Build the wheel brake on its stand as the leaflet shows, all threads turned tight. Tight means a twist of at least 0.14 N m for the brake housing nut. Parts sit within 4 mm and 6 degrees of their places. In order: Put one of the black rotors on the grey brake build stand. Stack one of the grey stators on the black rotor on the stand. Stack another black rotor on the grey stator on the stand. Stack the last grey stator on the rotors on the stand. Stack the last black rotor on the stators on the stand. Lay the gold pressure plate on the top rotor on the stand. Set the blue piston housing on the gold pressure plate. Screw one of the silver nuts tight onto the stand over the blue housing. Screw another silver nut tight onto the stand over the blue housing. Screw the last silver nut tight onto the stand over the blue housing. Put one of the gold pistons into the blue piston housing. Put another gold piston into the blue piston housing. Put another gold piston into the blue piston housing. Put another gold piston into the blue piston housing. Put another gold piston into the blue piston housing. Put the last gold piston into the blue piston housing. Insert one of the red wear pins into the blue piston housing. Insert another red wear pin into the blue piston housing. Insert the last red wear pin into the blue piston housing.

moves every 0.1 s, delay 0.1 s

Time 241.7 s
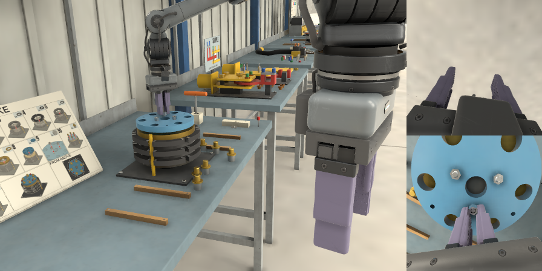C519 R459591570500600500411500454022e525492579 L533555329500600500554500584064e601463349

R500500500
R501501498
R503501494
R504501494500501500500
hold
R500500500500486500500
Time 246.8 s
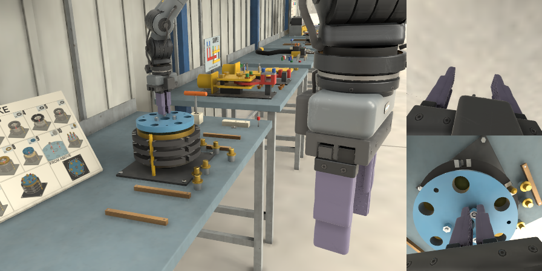C519 R460591568500600500581500559012e508463573 L533555329500600500554500584064e601463349

R500500500500551500500
R500500500500551500500
R500500500500551500500e513515508
R500500500500551500500
R500500500500551500500
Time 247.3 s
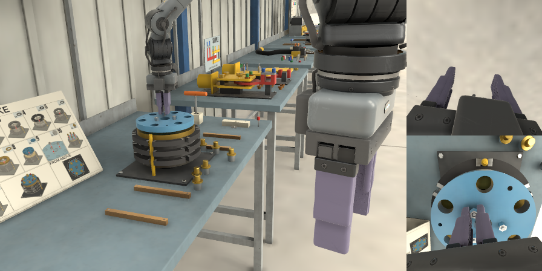C519 R460591568500600500594500465012e514470577 L533555329500600500554500584064e601462349

R500500500500551500500e511517505
R500500500500551500500
R500500500500551500500
R500501500500551500500
R500501500500551500500e512519503
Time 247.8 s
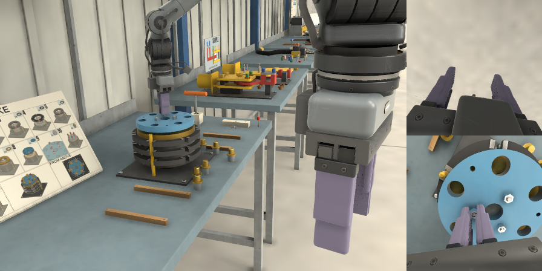C519 R461591568500600500532500405012e519477578 L533555329500600500554500584064e601463349

R500501500500551500500
R500501500500551500500
R500501500500551500500
R500501500500551500500e509519500
R500501500500537500500
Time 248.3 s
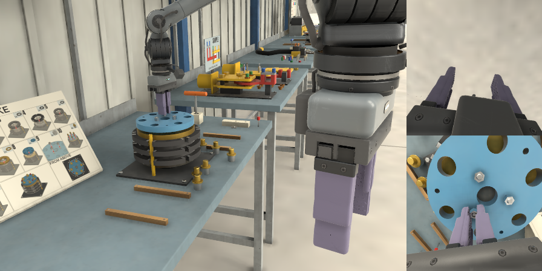C519 R460591568500600500439500421012e524487579 L533555329500600500554500584064e601463349

R500501500500516500500
hold
hold
R500501500500500500510
hold
